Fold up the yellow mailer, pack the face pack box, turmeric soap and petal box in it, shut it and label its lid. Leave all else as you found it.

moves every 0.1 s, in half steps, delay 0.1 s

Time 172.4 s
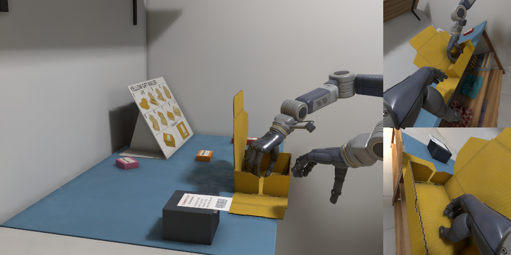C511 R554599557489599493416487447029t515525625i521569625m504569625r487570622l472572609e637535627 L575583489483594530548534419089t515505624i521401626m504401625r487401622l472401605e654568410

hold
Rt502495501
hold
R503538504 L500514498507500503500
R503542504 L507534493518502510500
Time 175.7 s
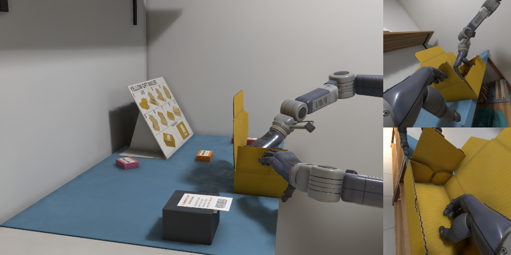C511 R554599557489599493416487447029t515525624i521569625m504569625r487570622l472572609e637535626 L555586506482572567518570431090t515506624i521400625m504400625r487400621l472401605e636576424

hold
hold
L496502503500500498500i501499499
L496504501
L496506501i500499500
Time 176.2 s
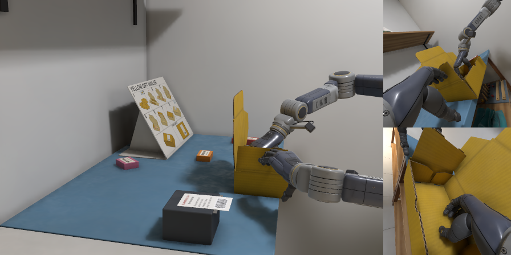C511 R554599557489599493416487447029t515525624i521569625m504569625r487570622l472572609e637535626 L555586506482572568519570431091t515506624i521399624m504400625r487400621l472401605e636576424

hold
Li500501501
hold
L494502503i500501500
L488500512494504499500i500501500
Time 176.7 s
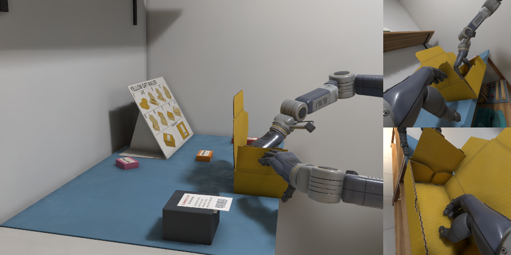C511 R554599557489599493416487447029t515525624i521569625m504569625r487570622l472572609e637535626 L555586506482572568519570431091t515505624i521400625m504400625r487400621l472401605e636576425

L479498521490508497500i500501500
L475496526488510498500
L477496525485512496500
L483502521485512496500
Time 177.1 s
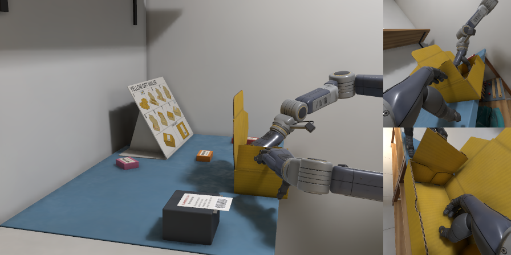C511 R554599557489599493416487447029t515525624i521569625m504569625r487570622l472572609e637535626 L552585510488577563515564425089t515505624i521402626m504400625r487400621l472401605e626569427

L490506518488510498500
L494508515488510498500i500498499e473472508
L496510515488510498500e475474510
L495510511492508499500i500497500e485486508
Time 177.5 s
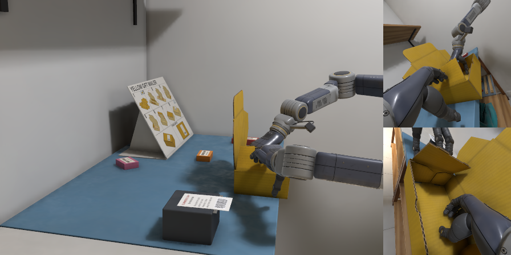C511 R554599557489599493416487447029t515525624i521569625m504569625r487570622l472572609e637535626 L550585512494582556509557418089t515505624i521402625m504400625r487400621l472401605e620563429

Li500498500e494494503
hold
L498506502
Lt500497500i500502500m500503500r500504500l500503501
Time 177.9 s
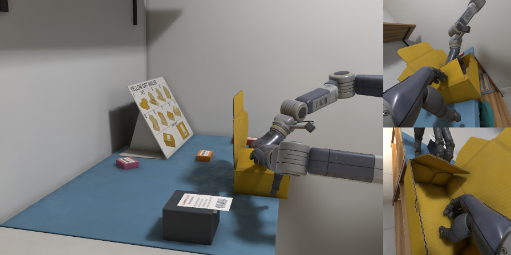C511 R554599557489599493416487447029t515525624i521569625m504569625r487570622l472572609e637535626 L550586513495583555507555417090t515505624i521401625m504400625r487400621l472401605e619563430

L497506508496502499500t500488500i500511500m500512500r500512500l500510504
L496506515492504499500i500512500m500512500r500513500l500508503
L496508517488506500500t500489500i500513500m500512500r500512500l500509503
L496510515488508500500t500496500i501506500m500505500r500505500l500507501
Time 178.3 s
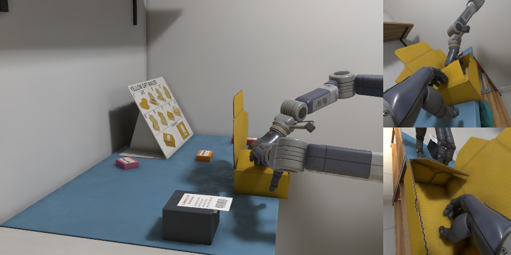C511 R554599557489599493416487447029t515525624i521569625m504569625r487570622l472572609e637535626 L550585515497586551505552414068t515493625i520409625m504413625r487414621l472410609e616560431

L496512513486510498500t500496500i501507501m500505500r500503500
L496514515484512498500t500497500i501507501
L494516517482514501500i500506500
L494520515482514501500t500501500i500499500m500500501
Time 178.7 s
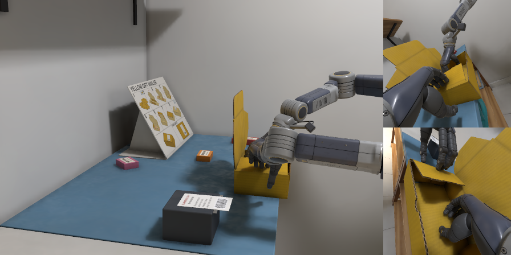C511 R554599557489599493416487447029t515525624i521569625m504569625r487570622l472572609e637535626 L550586518501591542497542410057t515489625i521416626m504419624r488417621l472416609e611555436

L494520513482514501500t500495500i500501500m500500501
L493520511482512501500t501490499i500504500m500503500r500504500l500502500
L495518509482512501500t500493500i500504500m500503500r500505500l500505500
L495518507482510501500t500503500i500501500m500500501r500499500l500499500
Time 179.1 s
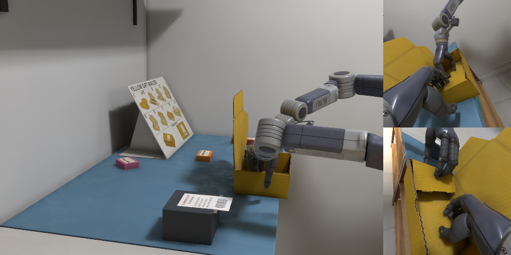C511 R554599557489599493416487447029t515525624i521569625m504569625r487570622l472572609e637535626 L549588520503595531488531406048t515482624i521419626m504418624r488420621l473418609e606551442

L494518503488506500500i500499500r500497500
L496514499m501500501
R502546502 Li500499500
Lt500501500
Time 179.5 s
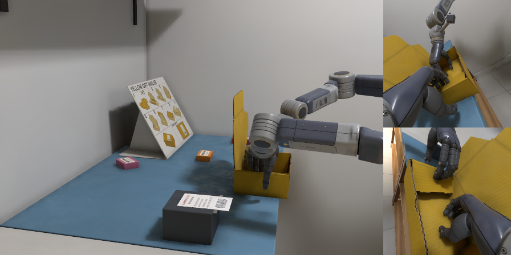C511 R554599557489599493416487447029t515525624i521569625m504569625r487570622l472572609e637535626 L549589521504596527485527405056t515488624i521417626m504416626r488417621l473415609e604549444

Lt500496500m500501500r500503500l500503500
L496514499492504501500t500495500r500505500l500505500
L494518501486510502500m500501500r500505500l500505500
Rt503494501 L494520501484510502500t500496500m500501500r500499500l500505500
L494520499484508500500t500496500r500499500l500505500e489480522
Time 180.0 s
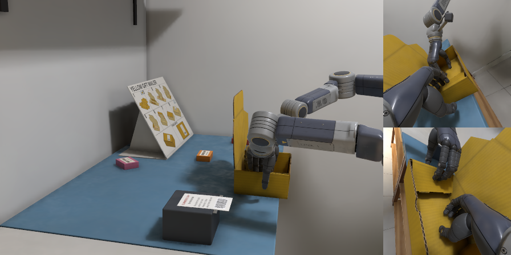C511 R554599557489599493416487447029t515525624i521569625m504569625r487570622l472572609e637535626 L549590521504598521480521404052t515484625i521417625m504416626r487420621l473420609e603547448

L496520499484508502500t500496500l500505500e489482520
Rt502494502 L498518498484506502500t500497500l500505500e492486515
L500516500484502502500t500496500i500501500l500505500
L500514502484500504500i500501500l500505500
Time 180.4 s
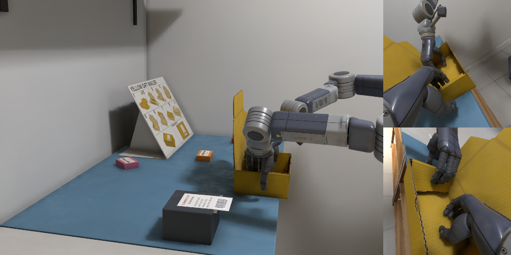C511 R554599557489599493416487447029t516525623i521569625m504569625r487570622l472572609e637535626 L549593521503599510475511404048t515479625i521416625m504416625r487418621l473426609e601543451

L502516502484500502500t500496500i500501500l500499500
L502516502484500502500t500497500i500500499l500498500
L502516502486500502500t500496500i500500499
L500514502490500501500i500500501
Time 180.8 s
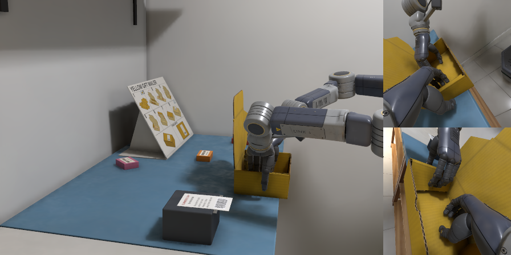C511 R554599557489599493416487447029t516525623i521569625m504569625r487570622l472572609e637535627 L550594522500600500475500403044t515475625i521416625m504416625r487418621l473426609e600541453

L498512502492500501500t500496500i500500501
Rt501494503 L498512502494500501500t500497500
L498512502494500501500t500497500i500499500
L498512502t499497500
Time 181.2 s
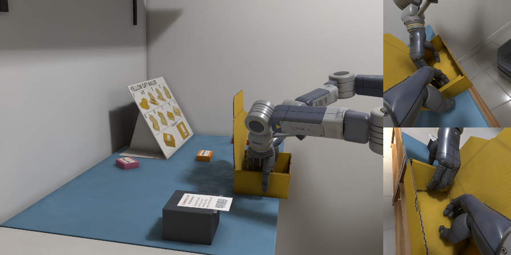C511 R554599557489599493416487447029t516525624i521569625m504569625r487570622l472572609e637535627 L550596523499600494475494403040t516471625i521416626m504416625r487418621l473426609e600541454

L498510502496500501500t499497500
Lt500497500i500499500
L496504501500500500500t500499500
Lt501490497i500506500m500504500r500501500l500492500
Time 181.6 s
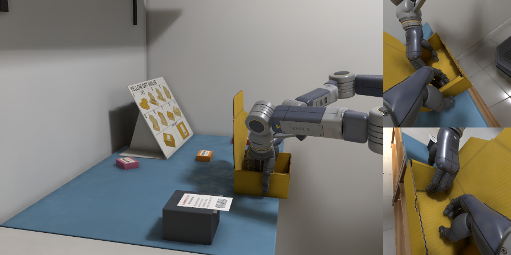C511 R554599557489599493416487447029t515525625i521569625m504569625r487570622l472572609e637535626 L550597523498600492475492404039t515469625i521414626m504416625r487418621l473426609e599541455

L496504499502500500500t502478491i500513499m500508499r500503500
Rt501494501 L496504499504500497500t504468485i499519498m500511498r500505500
L498502502508500497500i499515498l500499500
L501498506516500496500t503473487i500513497m500509498r500505500l500502500
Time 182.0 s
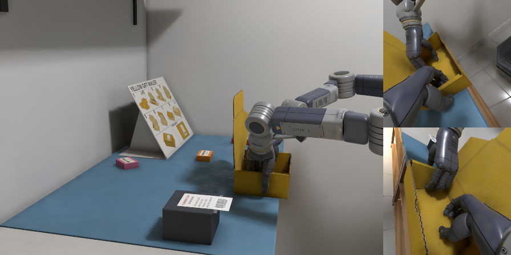C511 R554599557489599493416487447030t514524625i521569625m504569625r487570622l472572609e637535626 L550598522499600494475494403024t516461622i521423625m504422625r488422621l473419609e600542454

Rt502495501 L499496504518502495500i500514497r500504500
L499496504520502495500t503473487r500504499
L499496504520500495500r500504499l500502500e503512492
L499496504520500495500t503473487
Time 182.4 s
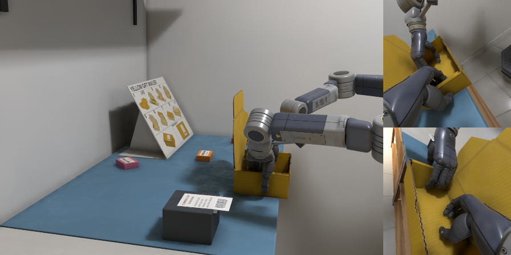C511 R554599557489599493416488447030t514524624i521569625m504569625r487570622l472572609e637535626 L550598521502600507474507404020t515460622i521425625m504425624r487425621l473421609e601546451

Rt503496502 L499494506520500495500l500502500
L499494504519500493500l500502500
L499494504519500493500r500504500
Rt503496502 L499492504518500495500l500502500
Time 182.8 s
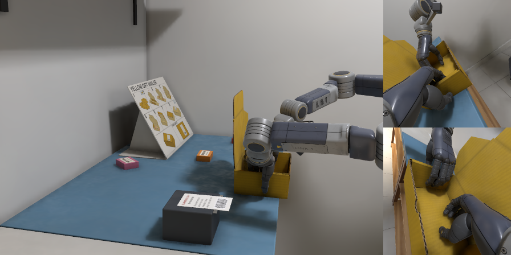C511 R554599557489599493416488447030t515524624i521569625m504569625r487570622l472572609e637535626 L549598521506598520475520405018t515459622i521426625m504425624r487425621l473423609e602550450

Rt503496502
L499492506502500500500t503475488
L499492508496500501500r501503499
Rt502497501 L499492508494500501500t503474487i500513497m500508498r501505499l500502500
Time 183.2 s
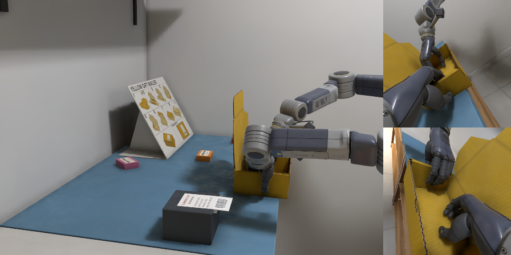C511 R554599557489599493416488447030t515525624i521569625m504569625r487570622l472572609e637535627 L549597521507597523475524406018t515459622i521426625m504425624r487425622l473425609e603550450

L499492508494500503500
L499492506494500503500t503473487
L499492506492500503500i499512498r500505499
L499492506490500503500
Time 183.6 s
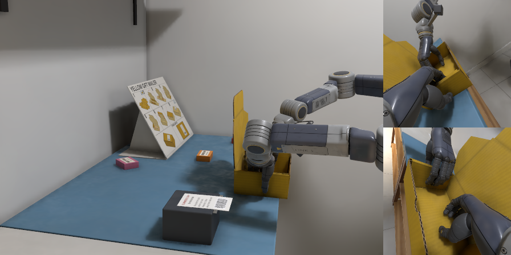C511 R554599557489599493416487447029t515525624i521569625m504569625r487570622l472572609e637535626 L549597521505598517475518405018t515459623i521427625m504426624r488426622l473426609e602548450

L499494506490500501500t503472486
L499496506488500504500t503471485i500513497m501508498l500502500
L499496506486500504500
L499498506486500504500e493476507
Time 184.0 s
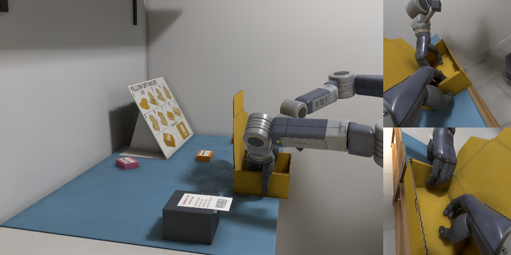C511 R554599557489599493416487447029t515525624i521569625m504569625r487570622l472572609e637535626 L550597521502600509474509404018t515460623i521427625m504427624r487427621l473427609e601545452

Rt501497502 L499498506488500504500
L499498504490500501500
L499500504
hold
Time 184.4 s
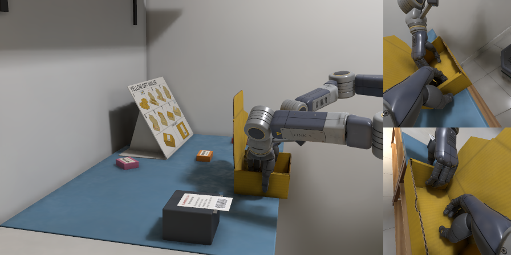C511 R554599557489599493416487447029t515525624i521569625m504569625r487570622l472572609e637535626 L550597522500600501474501403018t515461624i521428624m504427624r487428621l473428609e600542453

L498500502498500500500
Rt502496502
hold
hold
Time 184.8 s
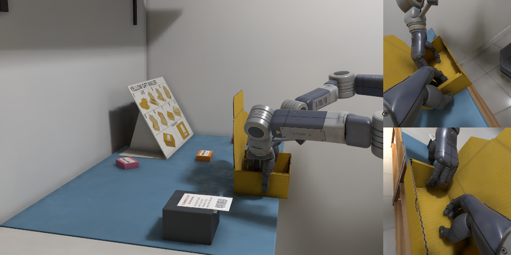C511 R554599557489599493416487447029t515525624i521569625m504569625r487570622l472572609e637535626 L550597522500600501474501403018t515461624i521428624m504427624r487428621l473428609e600542453

L498500500500500500500
L497500496502500498500t503469484m500506499l499499500
L497500494504500497500
L497500494
L497500494502500500500
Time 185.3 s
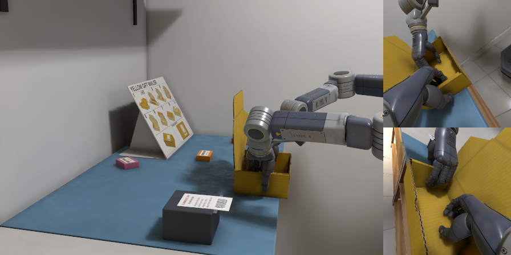C511 R554599557489599493416487447029t516525624i521569625m504569625r487570622l472572609e637535626 L550597521501600503474503404018t515459623i521427624m504426624r487427621l472427609e601543452

L495500495504500499500
Rt501495501 L495498493506500497500
L495498493508500497500
L495496495508500497500t502473486i500514497m500509498r501505498l500501500
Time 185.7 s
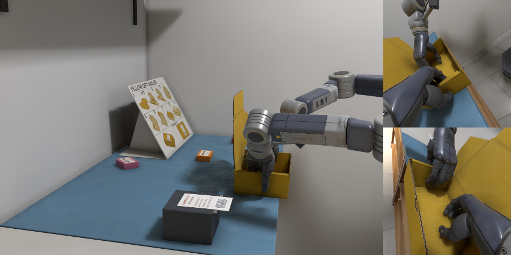C511 R554599557489599493416487447029t516525624i521569625m504569625r487570622l472572609e637535626 L549597521502600508473508404015t515457623i521427625m504426624r487427621l472427609e601545451

L497496494508498497500
Rt500495502 L497494494510498497500
L497492494510500499500t502476487i499514497m500508498r500505499l500502500
L497492496510500499500t502477488m500508498
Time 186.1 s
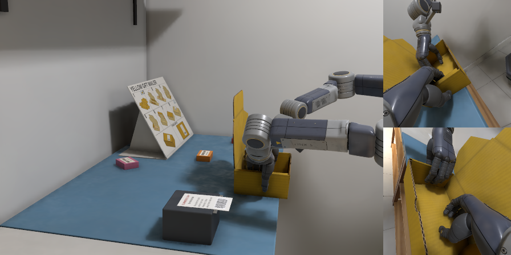C511 R554599557489599493416487447030t515524624i521569625m504569625r487570622l472572609e637535626 L549597519504599514474515404004t515451621i521432624m504431624r488430620l472428609e602547450

L498492500510500497500i499512497r500502501l500502500
Rt501496502 L496492499510500497500m500507498
L498492498510500497500r500503500l501502500
Rt501496502 L497490496510500499500t503479489i500512496r500504499
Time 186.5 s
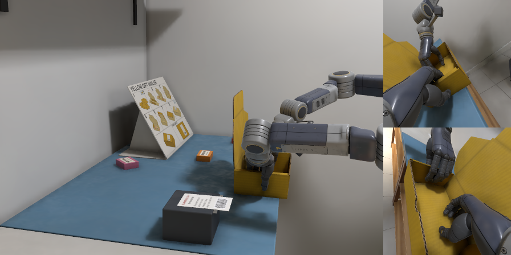C511 R554599557489599493416487447029t515525624i521569625m504569625r487570622l472572609e637535626 L549596519506598520474521406004t514451621i521432624m504432624r488430621l472429609e602549450

L495490497510500499500
Lt503478489i500513497m501507498r500504499l500502500
L497490496504498499500
Lt503477488m500508497
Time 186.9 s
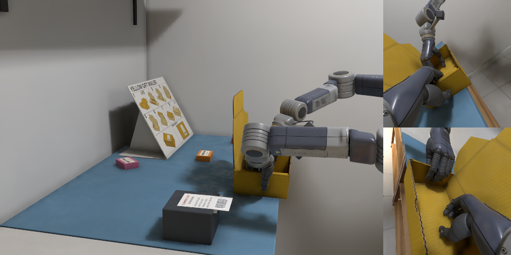C511 R554599557489599493416487447029t515525624i521569625m504569625r487570622l472572609e637535626 L549596519507597524474525407004t514452622i521433625m504432625r488431621l472428609e603550450

Lt503475488i499513496
hold
hold
hold
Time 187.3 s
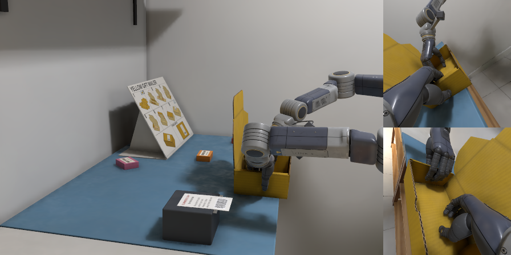C511 R554599557489599493416487447029t515525624i521569625m504569625r487570622l472572609e637535627 L549596519507597524474525407004t514451623i520433625m503432625r488431621l472428609e603550450

Li500514496m501509497r500504499
Rt500495501 L498494500500498500500
L498494502494498503500
L499496506490500503500
L499496508488500504500
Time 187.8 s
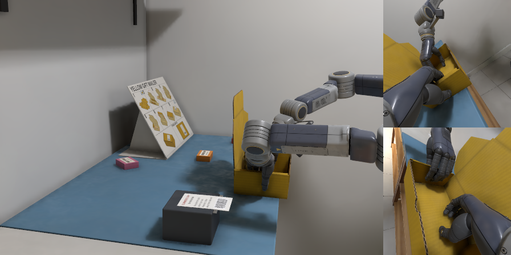C511 R554599557489599493416487447030t515524624i521569625m504569625r487570622l472572609e637535626 L549596519506598519474520406004t514452623i521433625m504433625r487432621l472429609e602548450

L501498510488498504500
L502500512488498504500t503473486m500509496r501504499l499502500e494482501
Rt502496502 L502502512488500502500l500502500
L502504512488500502500
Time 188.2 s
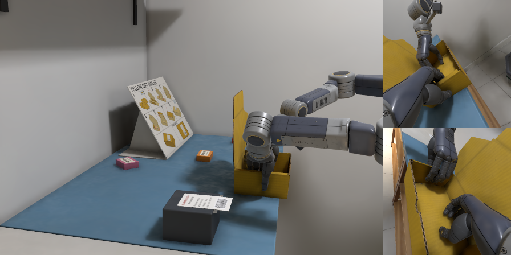C511 R554599557489599493416488447030t514524624i521569625m504569625r487570622l472572609e637535626 L549596520503600510474510404004t514453624i521434625m504434624r488433621l472431609e601545451

L502506512488500504500t504472486i500512496r500504499l501503500
Rt503497502 L502508514488502504500
L502510514488500502500
L502512514488500502500t504470484i499510496r500503499l500502500
